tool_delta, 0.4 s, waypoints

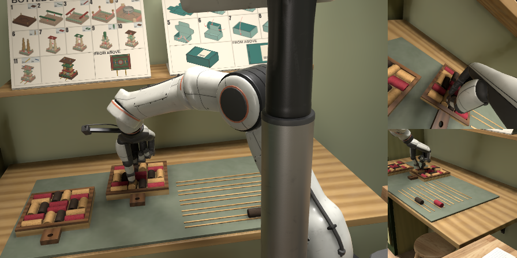R -222 563 1080, -1 100 0, -11 0 99, 0, tips 21 56 175, 23 82 178, 9 62 106, -14 57 94, -30 55 85. Base. Camera 629, -2 36 93, 100 6 0

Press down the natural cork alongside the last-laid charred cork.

R499502491500499500506t501491502i501500500m500500500r500500500l501500500 B500500500
